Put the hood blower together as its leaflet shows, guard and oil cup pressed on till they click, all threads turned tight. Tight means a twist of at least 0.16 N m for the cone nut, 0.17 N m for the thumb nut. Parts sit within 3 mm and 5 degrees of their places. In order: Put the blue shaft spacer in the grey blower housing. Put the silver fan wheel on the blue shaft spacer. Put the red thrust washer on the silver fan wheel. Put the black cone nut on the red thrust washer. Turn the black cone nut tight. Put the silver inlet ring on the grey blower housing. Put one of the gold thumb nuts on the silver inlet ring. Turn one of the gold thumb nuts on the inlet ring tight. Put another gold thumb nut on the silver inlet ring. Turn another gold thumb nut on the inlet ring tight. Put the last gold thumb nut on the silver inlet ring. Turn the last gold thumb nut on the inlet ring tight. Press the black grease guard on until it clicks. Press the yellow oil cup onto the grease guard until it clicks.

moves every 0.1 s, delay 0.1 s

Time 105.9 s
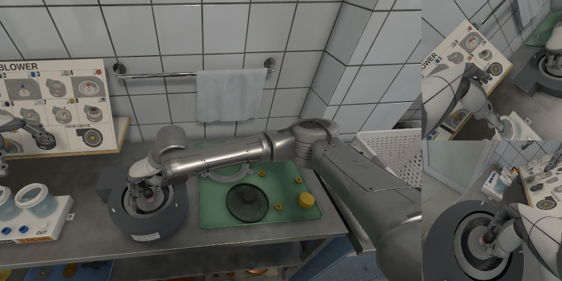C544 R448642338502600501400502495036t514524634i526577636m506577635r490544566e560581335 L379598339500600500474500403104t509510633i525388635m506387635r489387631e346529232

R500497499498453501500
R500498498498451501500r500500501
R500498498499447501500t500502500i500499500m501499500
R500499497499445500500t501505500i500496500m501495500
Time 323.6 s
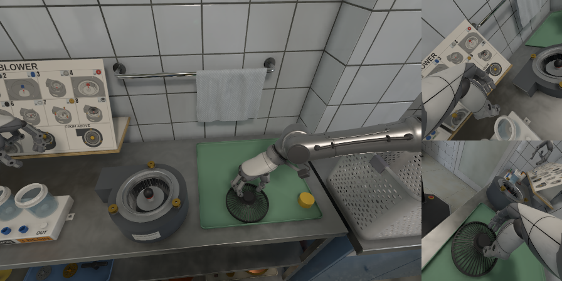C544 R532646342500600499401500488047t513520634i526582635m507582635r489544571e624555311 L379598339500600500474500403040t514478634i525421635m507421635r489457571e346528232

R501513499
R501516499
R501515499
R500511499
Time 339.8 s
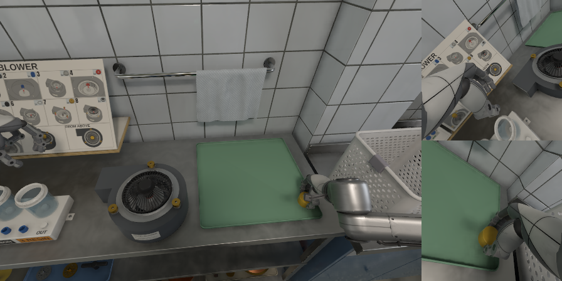C544 R584661342500600499516501599041t514523634i525580635m506579635r489544563e647573270 L379598339500600500474500403040t514478634i525421635m507421635r489457571e346528232

R483482498500485501500t503535489r500502499
R470482498500482501500t503535489
R459484499500482500500t502535489
R452486499500482500500t502535489e490508524
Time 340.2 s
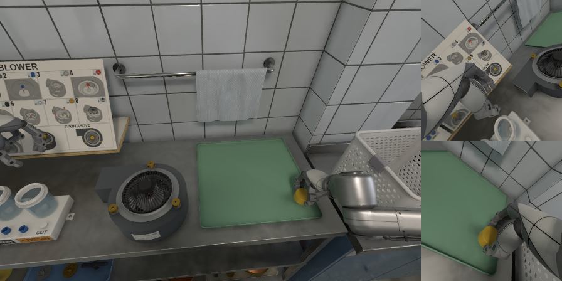C544 R577654342500600499493501600040t514523634i525580635m506579635r489546560e647568272 L379598339500600500474500403040t514478634i525421635m507421635r489457571e346528232

R450486498500482501500t502535489e487508527
R450486498500482501500t502535489e485510528
R451486497500482501500t502535489e482510530
R451486497500482500500t502535489e481508532
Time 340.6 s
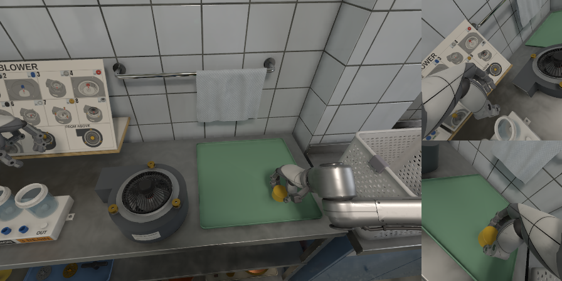C544 R558649342500600499470501595040t514523634i525580635m506579635r489547560e642573282 L379598339500600500474500403040t514478634i525421635m507421635r489457571e346528232

R450485497500482501500t502535489e479506533
R450485498500482501500t502535489e475504535
R451486498500483501500t502535489e473501536
R451486498500483500500t501535489e471501536
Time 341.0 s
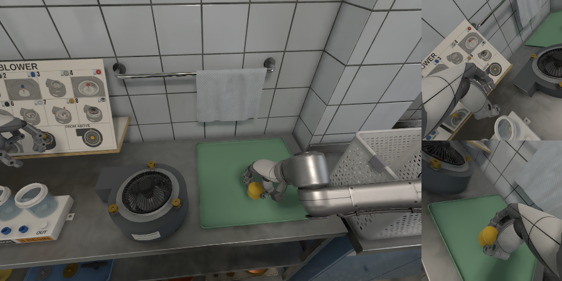C544 R533642341500600500442501582040t514523634i525580635m506579635r489547560e633575297 L379598339500600500474500403040t514478634i525421635m507421635r489457571e346528232

R451486498500482500500t501535489m501482494e469499535
R451485498500482501500t501535489e467495534
R451486497500482501500t501535489e464491534
R451486497500483501500t501535489e461492532
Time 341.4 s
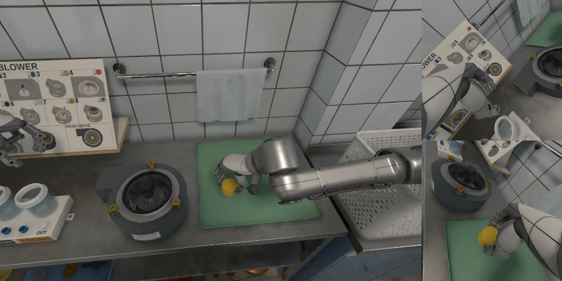C544 R511636341501600500422501563041t514523634i526580635m507579635r489547560e619575313 L379598339500600500474500403040t514478634i525421635m507421635r489457571e346528232

R451485498500485501500t501535489e459491530
R452485498500488501500t501535489
R452486497500490501500t501535489
R451485498500494501500t501535489
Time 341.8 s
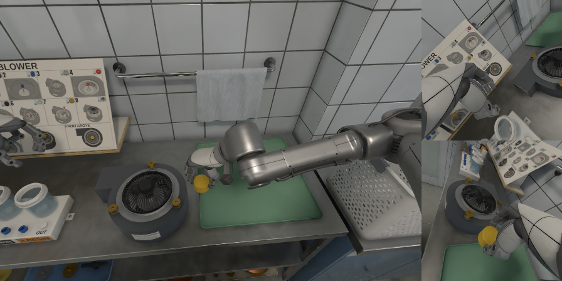C544 R489630340501600499410501544041t514523634i526580635m507579635r489547560e601570326 L380598339500600500474500403040t514478634i525421635m507421635r489457571e346528232

R451485498t501535489
R451487497500499501500t501535489
R453489497t501535489e452497512
R457491498t501535489e455496509
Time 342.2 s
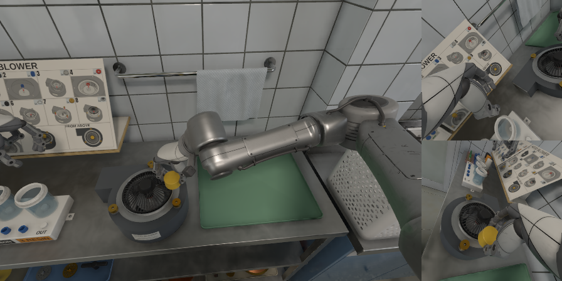C544 R468625339501600499408501538041t514523634i526580635m507579635r489547560e580569335 L380598339500600500474500403040t514478634i525421635m507421635r489457571e346528232

R464496498t501535489
R474499498501500501500t501535489
R483501499t501535489
R491501499t501535489
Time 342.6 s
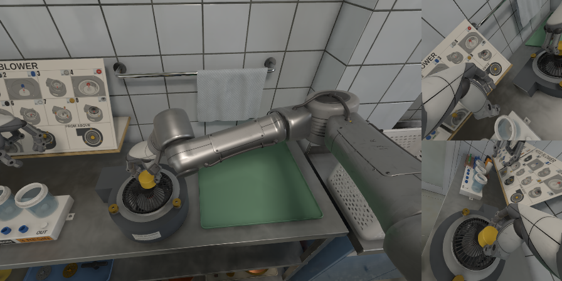C544 R452623339501600499407501538041t514523634i526580635m507579635r489547560e564568338 L380598339500600500474500403040t514478634i525421635m507421635r489457571e347528232

Rt501535489
Rt501535489
Rt500535489
Rt500535489
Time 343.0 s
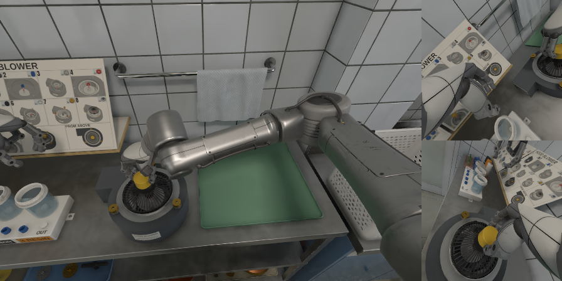C544 R448624339500600499407500538041t514523634i526580635m507579635r489547560e561569338 L380598339500600500474500403040t514478634i525421635m507421635r489457571e347528232

Rt500535489
Rt500535489
R502499500t500535489
Rt500535489
Rt500535489i498481496
Rt500535489
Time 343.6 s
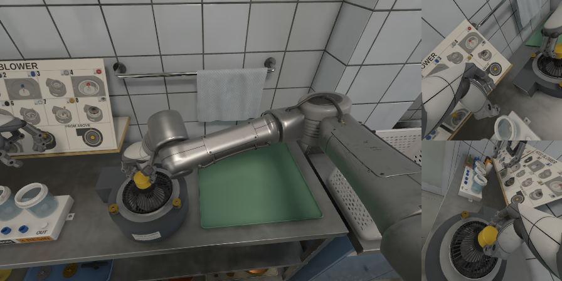C544 R449624339500600499407500538041t514523634i526580635m507579635r489547560e561569338 L380598339500600500474500403040t514478634i525421635m507421635r489457571e347528232

Rt500535489m499482494
R501500499t500535488i498482495
R502502499t500535488
R502505499t500535488
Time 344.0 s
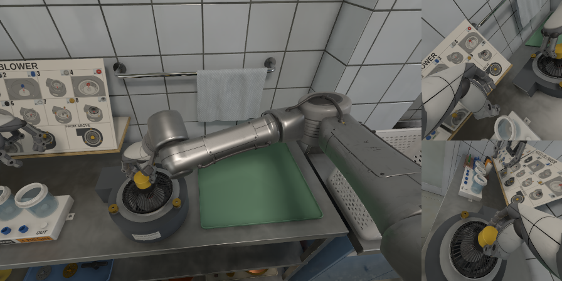C544 R449624339500600499407500538040t514523634i527580636m506579635r489547560e561569338 L380598339500600500474500403040t514478634i525421635m507421635r489457571e347528232

R501506499t500535489
R501506499t500535489
R501506499t500535489
R501506498t500535489
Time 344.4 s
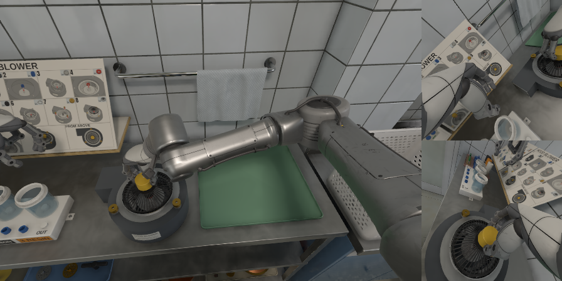C544 R449627339500600499407500538040t514522634i527579635m506579635r489547560e561571337 L380598339500600500474500403040t514478634i525421635m507421635r489457571e347528232

R501506498t500535489
R501506499t500535489
R501505499t500535489
R501505498t500535488
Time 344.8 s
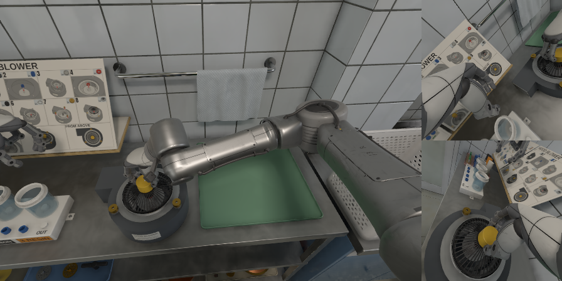C544 R449629339500600500407500538040t514522634i527579635m506579635r489547560e561573337 L380598339500600500474500403040t514478634i525421635m507421635r489457571e347528232

R501506498t500535488
R501507499t500535488
R501507498t500535489
Rt500536489i497483496
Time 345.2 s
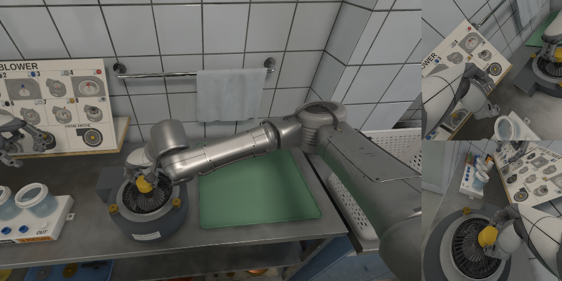C544 R448630340499600500407500538040t514522634i527579635m506578635r489547560e561574337 L380598339500600500474500403040t514478634i525421635m507421635r489457571e346528232

Rt500536489
Rt500536489
R502506498t500536489
R502503498t500536489m500483495
R501501498t500536489
R501499498t500536489
R502497498t500536489
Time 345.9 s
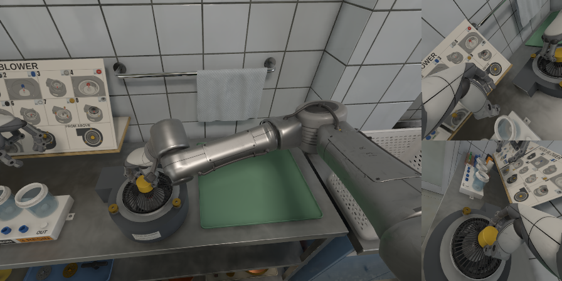C544 R449630339500600500407500538040t514522634i526579635m506578635r489547560e561574337 L380598339500600500474500403040t514478634i525421635m507421635r489457571e347528232

R501497498t500536489m500483494
R501497498t500535489m500482494
Rt500535489
Rt500535489
Rt499527493i498486497m500486496
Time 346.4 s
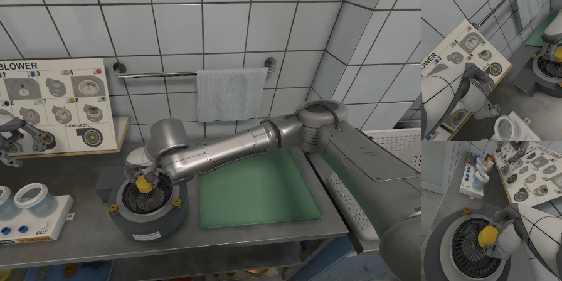C544 R449629339500600499407500538041t514522634i526579635m507579636r489547560e562574337 L380598339500600500474500403040t514478634i525421635m507421635r489457571e347528231

R501499498t500509499i499495500m500495499
R501500498500499500500t500499500i500501500m500501500
hold
Ri500501500m500501500
R501496499t500499500
R501491499t500498500i500503500m500502500
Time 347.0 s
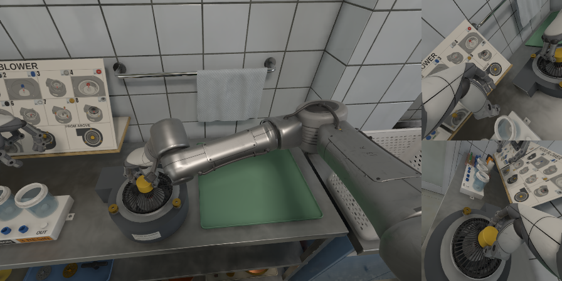C544 R449629339500600500407500537045t514520634i527582635m507581636r489547560e562574337 L380598339500600500474500403040t514478634i525421635m507421635r489457571e347528232

R501483499t499493500i500506500m500506500r500499503
R503476498i499507500m500507499r500499506e500479504
R512471497t499496500i499503500m500504499r500499506
R522470494r500499506
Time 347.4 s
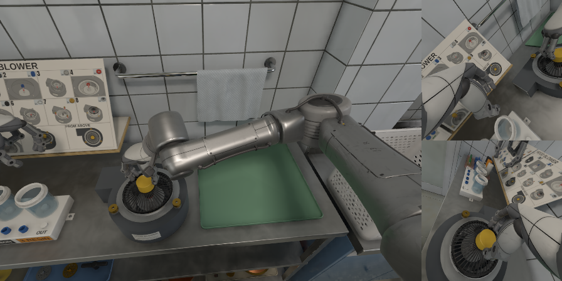C544 R449623339500600499407500537056t513515634i526587636m507587636r489546563e562568338 L380598339500600500474500403040t514478634i525421635m507421635r489457571e347528232

R531473492t500501500r500498505
R536476490
R538478490r500499502
R536480490
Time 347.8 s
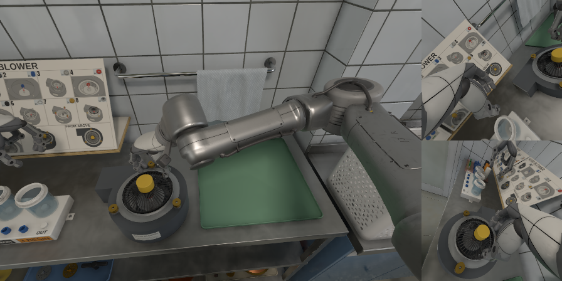C544 R461611336499600500407499537057t513514634i526588636m507588635r489544570e574560337 L380598339500600500474500403040t514478634i525421635m507421635r489457571e347528232

R531483491
R525486493
R518490495
R512493496
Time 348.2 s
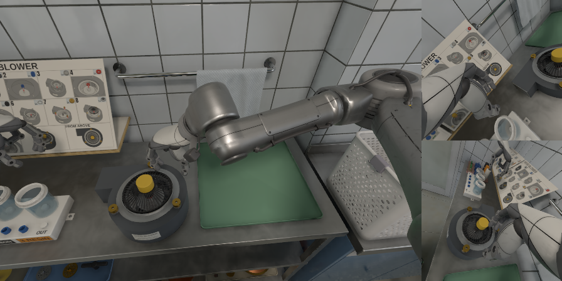C544 R474604332499600500407499537057t513515634i526588636m507588635r489543571e587554334 L380598339500600500474500403040t514478634i525421635m507421635r489457571e346528232

R506496498500501499500
hold
hold
hold
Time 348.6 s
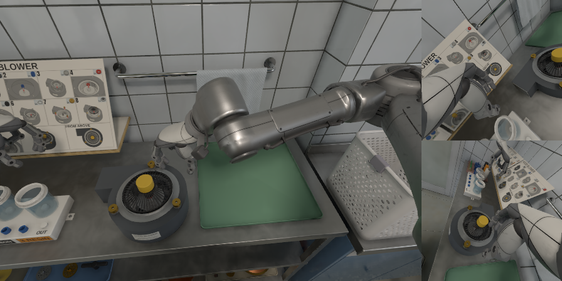C544 R477602332500600500407500538057t513515634i526588636m507588635r489543571e589553334 L380598339500600500474500403040t514478634i525421635m507421635r489457571e346528232

hold
hold
hold
hold
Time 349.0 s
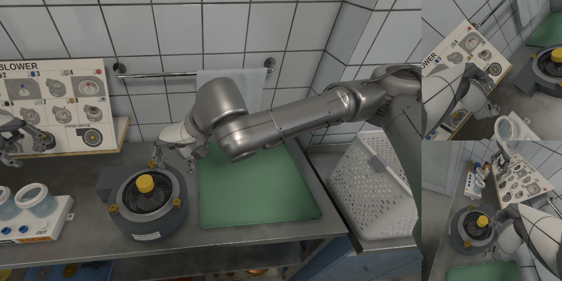C544 R477602332500600500407500538057t513515634i526588636m507588635r489543571e589552334 L380598339500600500474500403040t514478634i525421635m507421635r489457571e346528232

hold
hold
hold
hold
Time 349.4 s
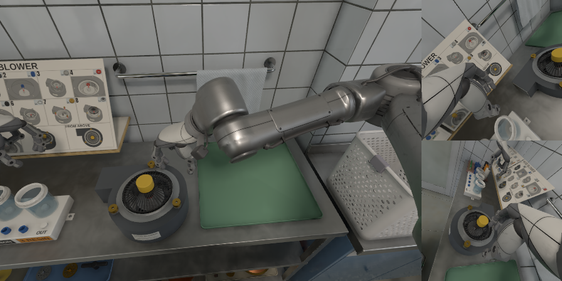C544 R477602332500600500407500538057t513515634i526588636m507588635r489543571e589552334 L380598339500600500474500403040t514478634i525421635m507421635r489457571e346528232

done
